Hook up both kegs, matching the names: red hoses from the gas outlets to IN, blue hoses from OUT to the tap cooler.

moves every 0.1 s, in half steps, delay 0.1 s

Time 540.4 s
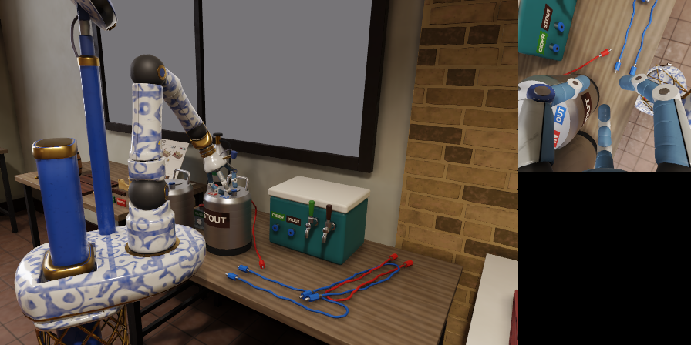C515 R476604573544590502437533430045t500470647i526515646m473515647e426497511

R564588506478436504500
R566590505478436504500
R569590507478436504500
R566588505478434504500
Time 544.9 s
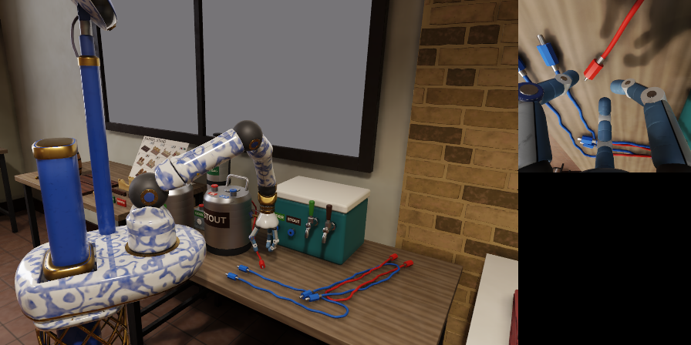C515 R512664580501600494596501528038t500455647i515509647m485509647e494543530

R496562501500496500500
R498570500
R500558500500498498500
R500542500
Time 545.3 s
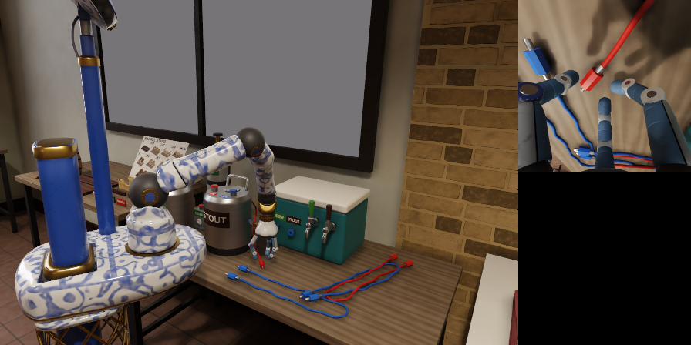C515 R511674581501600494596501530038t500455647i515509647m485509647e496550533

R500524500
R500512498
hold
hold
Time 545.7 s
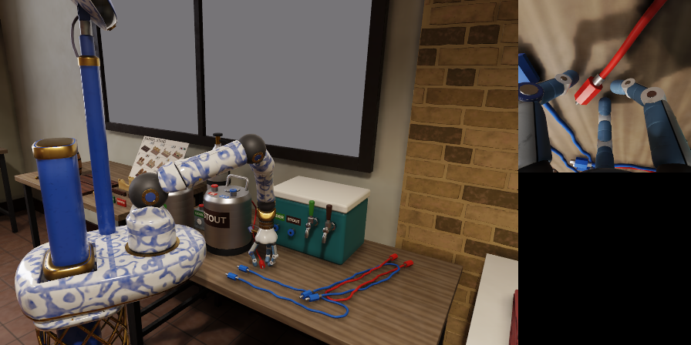C515 R511681581501600494595500530037t500455647i515509647m485509647e497555535

R500498500
R500496500
R500496502
hold
R500498500
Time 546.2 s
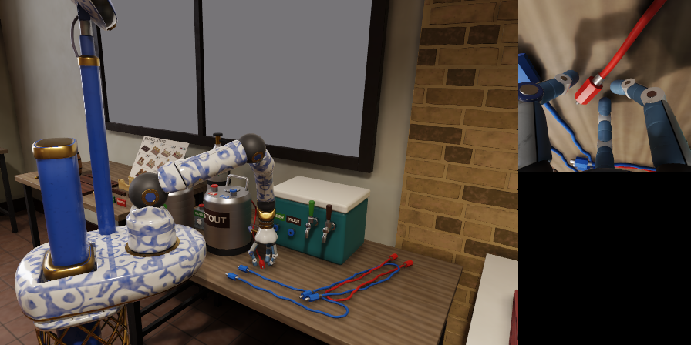C515 R511680581502600494595500530037t500455647i515509647m485509647e497554535

hold
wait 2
Rt500521500
Rt500521504
Rt500521502
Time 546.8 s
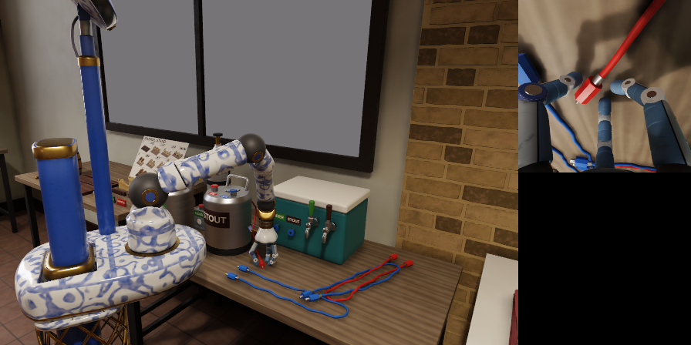C515 R511680581502600494595500530030t500465648i515509647m485509647e497554535

Rt500524498
Rt500528494
Rt500529491m500496499
Rt500533485i500494499m500489497
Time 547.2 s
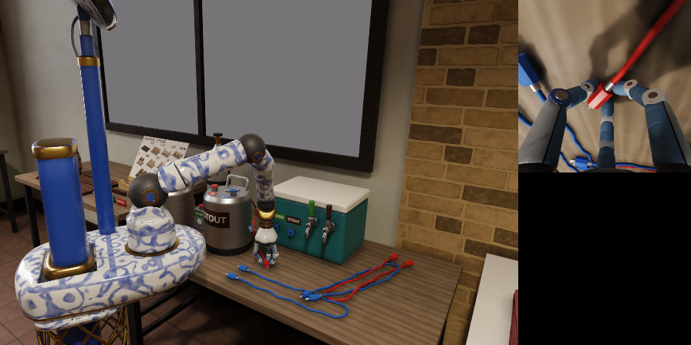C515 R511680581501600494595500530023t500484651i515514647m485516648e497554535

Rt500537477i500487498m500481495
Rt500538472i500479496m502474493
Rt500535474i499474494m507472491
hold
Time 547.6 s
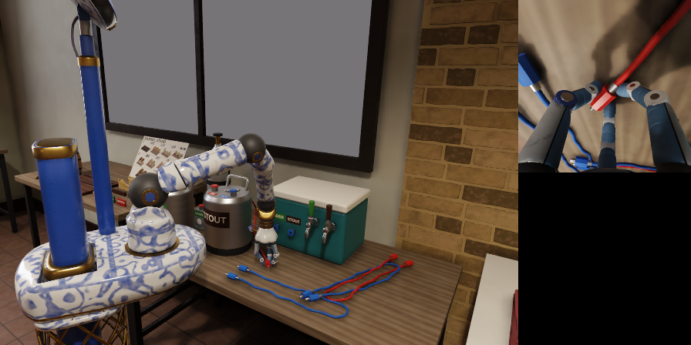C515 R511680581501600494595500530023t500489650i515517647m484518647e497554535

hold
hold
R498472502502502500500
R497440505504506497500e485448487
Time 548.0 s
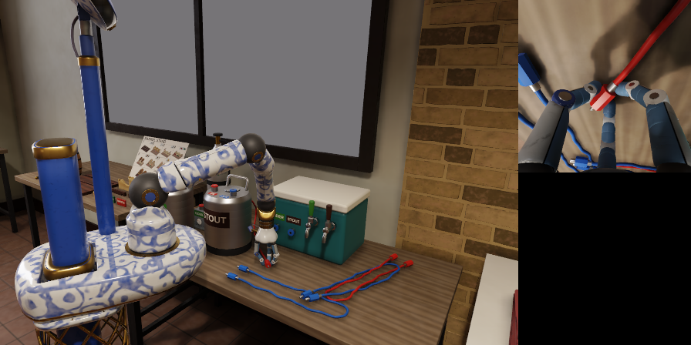C515 R511680581501600494595500530022t500487650i515515647m485517647e497554535

R492406510511516494500e470416479
R485388515518526490500e456398472
R481378520526536487500e439388469
R478378523530542486500e422388476
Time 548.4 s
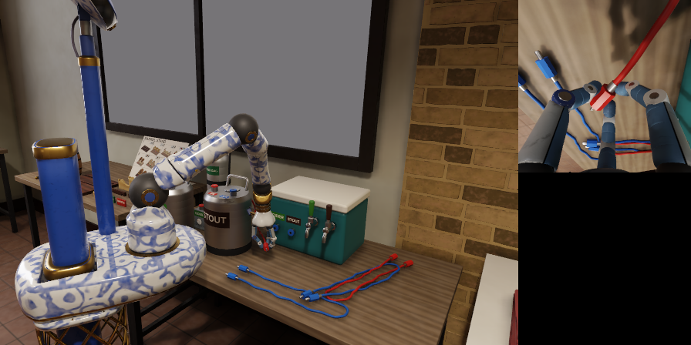C515 R509659583507600504598492516022t500487650i515515647m485517647e491538531

R475380527535548483500
R473386528535548481500
R473394530533546481500
R473406530531544484500
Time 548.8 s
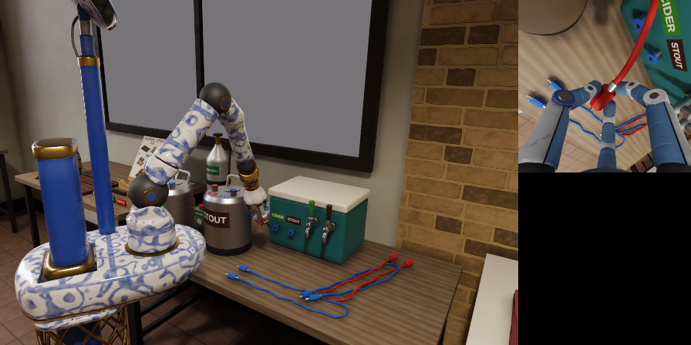C515 R505634590525594523595479479022t500487650i516515647m485517647e470515528

R475422527528538484500
R475430527524532485500
R471432530521530484500
R470432534521530482500
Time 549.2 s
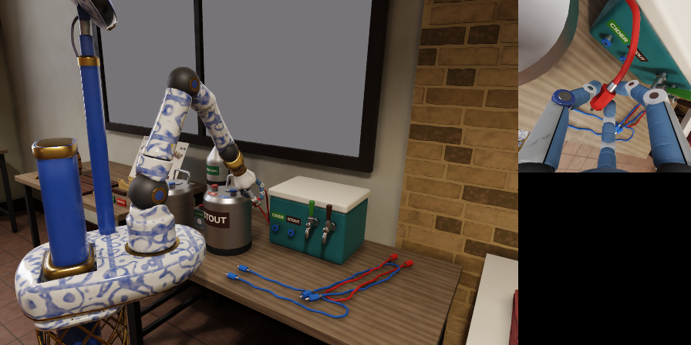C515 R500618596543585531584476451022t500487650i516515648m485517647e447504530

R458426547522532475500
R446420559523534469500
R432426570521530463500e451506532
R423436576519526460500
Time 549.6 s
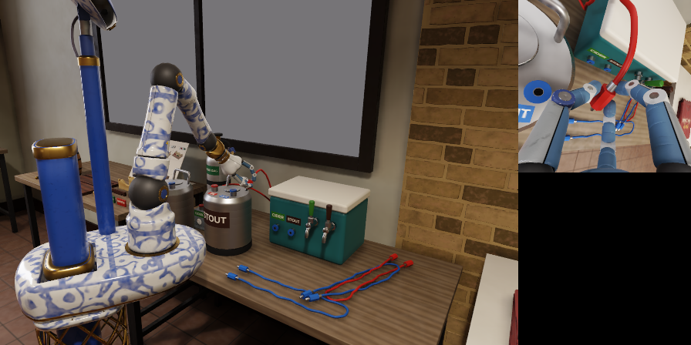C515 R491601606565569531565471430022t500487650i516514648m485517647e434502530

R410446572520522457500
R400458560526516456500
R388472542538508456500
R385490526549502458500
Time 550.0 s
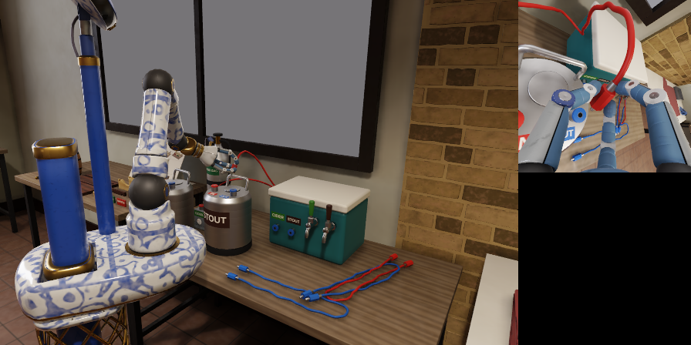C515 R473590620586541531545468417022t500487650i516514648m485517647e424506541

R397518516550496462500
R419544514545494467500
R457558510528496478500
R491556508514498489500
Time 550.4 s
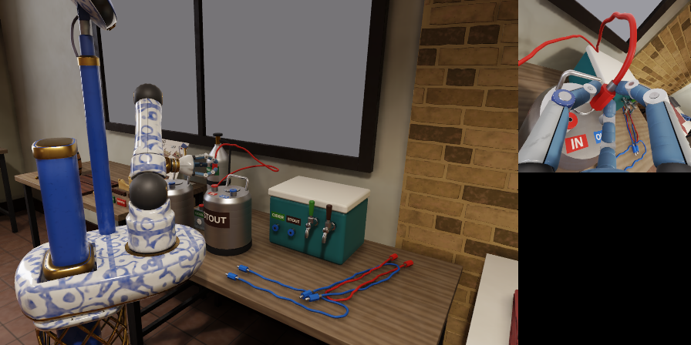C515 R453593625591507542542487410022t500487650i516514648m485517647e411517557

R506534501
R504514499
hold
hold
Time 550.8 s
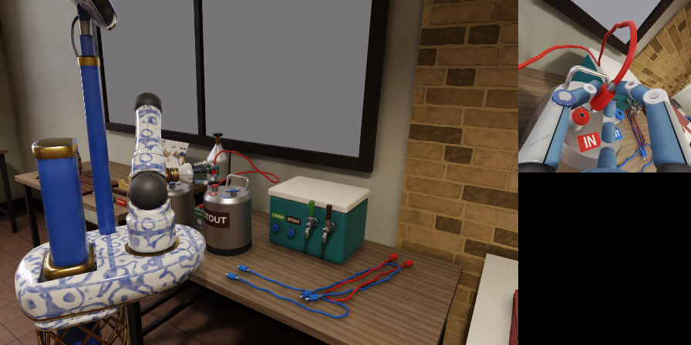C515 R453599625591503542542489410022t500487650i516514648m485517647e408525564

hold
hold
hold
hold
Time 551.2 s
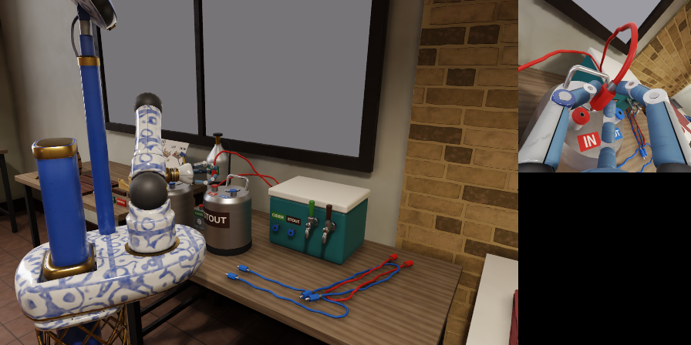C515 R453599625591503542542489410022t500487650i516514648m485517647e408525564

hold
hold
hold
hold
R499502504502514498500
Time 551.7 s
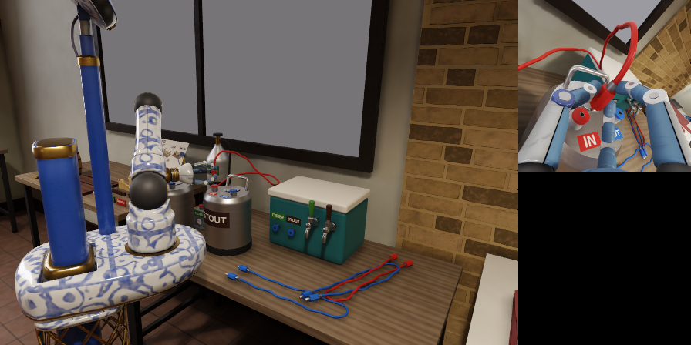C515 R453599625591503542542489410023t500487650i516514648m485517647e408525564

R498506509504526497500
R496510511504532499500
R498508509504532499500
R500508508504532499500
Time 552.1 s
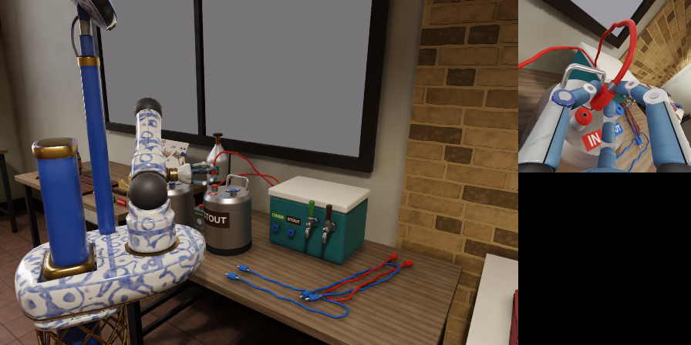C515 R453600626596502528528490405023t500487650i516514648m485517647e407530568

R500508508504528499500
R499506506502516500500
hold
hold
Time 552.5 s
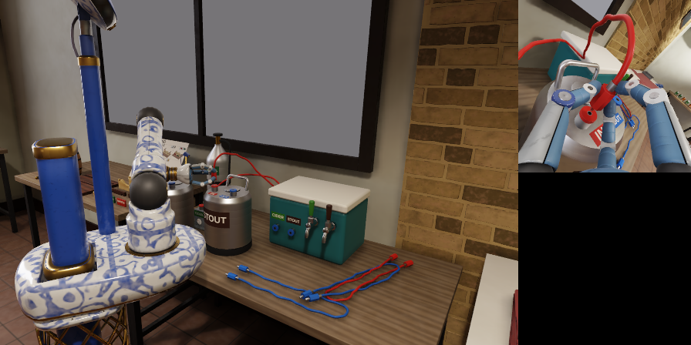C515 R453602628600501509509492401023t500487650i516514648m485517647e406538573

hold
R502504498
R503510495
R504512497
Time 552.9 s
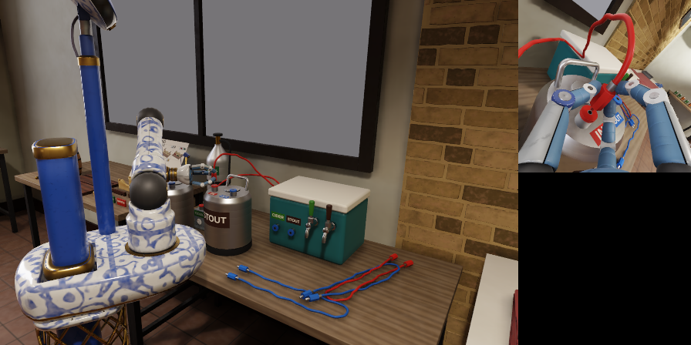C515 R453603627600501509509492401023t500487650i516514648m485517647e406538573

R502510500
R500508500
R500508498
R500510498
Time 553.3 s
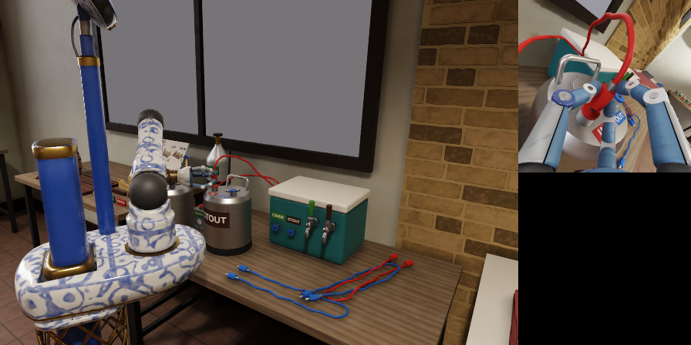C515 R453605627600501509509492401023t500487650i516514648m485517647e406540574

R500512500502500502500
R500514500509500502500
R500516500513500502500
R500516500515500501500
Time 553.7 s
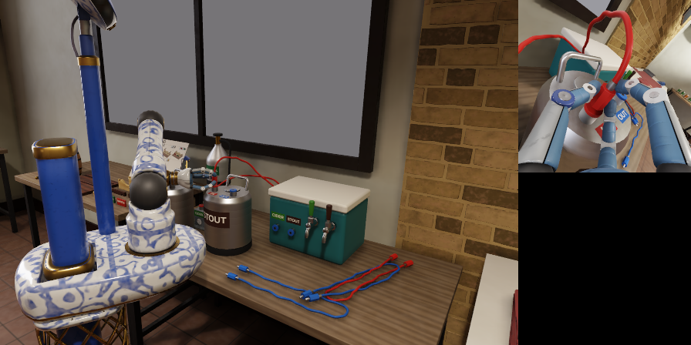C515 R453606627600501509509496401022t500486650i518513648m487517646e406541575

R500520500515500503500
R498522498515500503500
R498524498513500504500
R498518500509500502500
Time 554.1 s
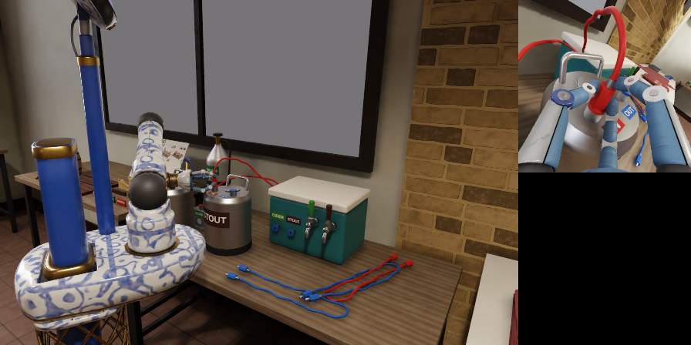C515 R453608627600500509509507401022t500485650i520510648m491518645e405543575

hold
hold
R498502500482500501500
R500490500469500500500
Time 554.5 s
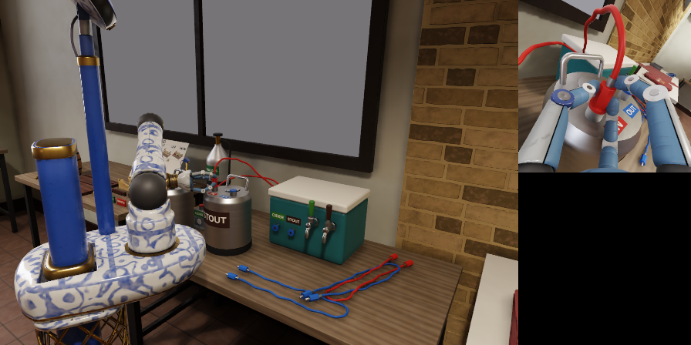C515 R453609627600500509509510401022t500485650i521509648m493518645e405543576

R500490500476500501500
R500492500490500500500
hold
hold
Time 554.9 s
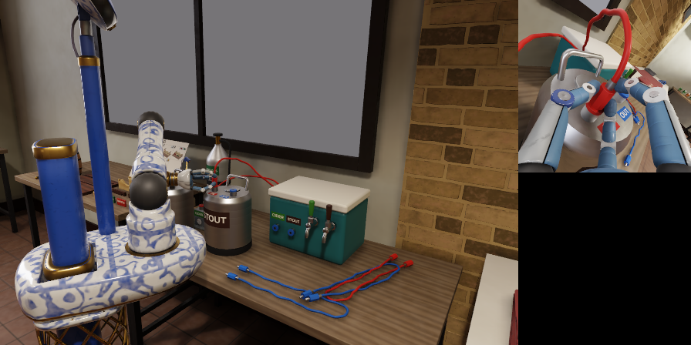C515 R453608627600502509509496401022t500486650i518512648m488517646e406542575

R500496498t500496496i497496499m497492501
R499494494t500489495i502499499m492494501
R497494493t500483494i508502498m485497500
R497496493t500484495i512504498m485500499
R495496493t500492500i508504500m485499499
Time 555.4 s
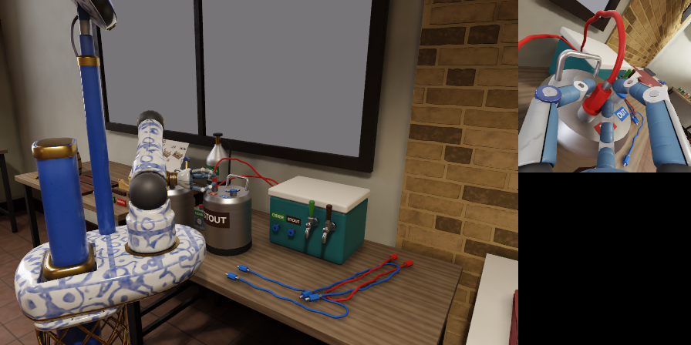C515 R453607626600501509509496400031t500475645i519511647m481514647e406541574

R488492492t500500502m490499499
R472488493t500503503i500501501
R457482488500504502500m502501500
R457464457500518510500m506502501
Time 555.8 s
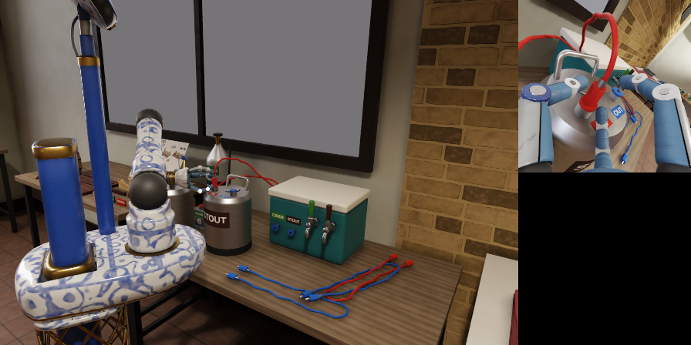C515 R450605625600501509509496401049t500468646i527515647m467513646e405539573

R469446425504534520500t500501500e503442461
R506448403515544526500m504501500
R541460398526548528500m502500500
R573474402540546527500
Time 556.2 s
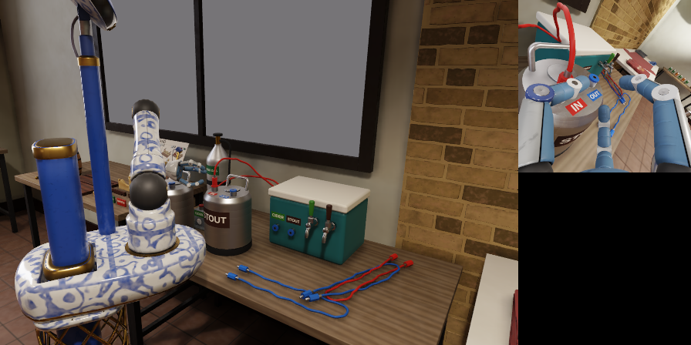C515 R445596611599513490490500400046t500470646i526515647m472515647e405529566

R590486409549544523500
R600494415555540520500
R602498419558538517500
R607502420560536517500
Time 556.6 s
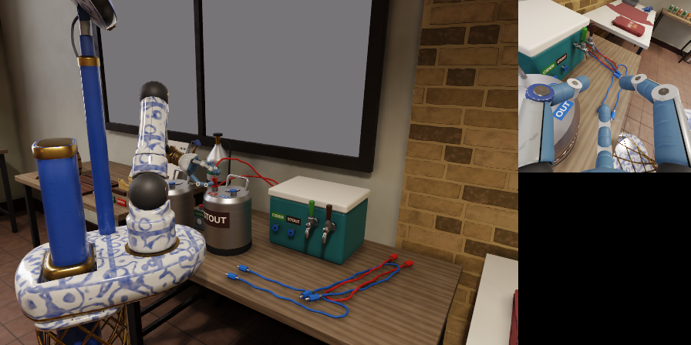C515 R462594591588537470459527413045t500470646i526515647m473515646e418513553

R604504425558534515500
R598504430556532514500
R590504438551528512500
R574504449543522510500
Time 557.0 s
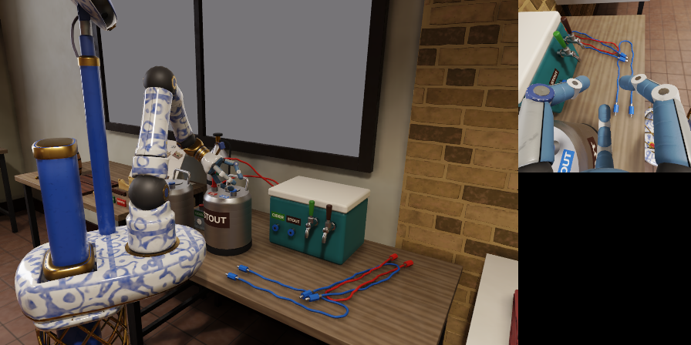C515 R483595575575559470437553443045t500470646i526515647m473515646e428503534

R554502463532516506500
R529500480517508503500
hold
hold
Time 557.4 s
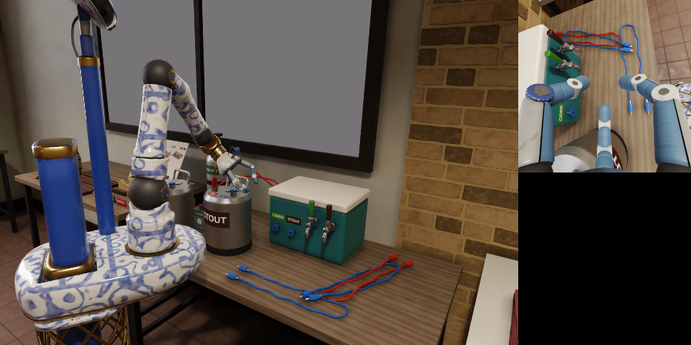C515 R494596566569569477428560466045t500470646i526515647m473515646e430499524

hold
hold
B503498500
B509495500
